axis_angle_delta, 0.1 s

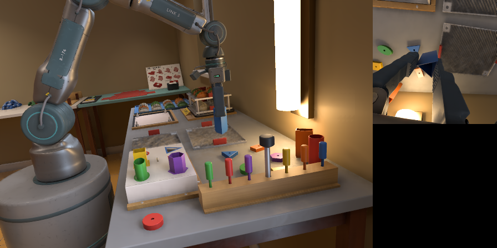R 561 -98 134, 1 1 -100, 38 92 1, 37. Base. Camera 197 -886 336, 28 92 -26, 94 -32 -11

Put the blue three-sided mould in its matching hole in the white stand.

position: -5.5 -0.7 0.7; rotation: -0.09 0.07 -0.99 5.1; gripper: 3.1
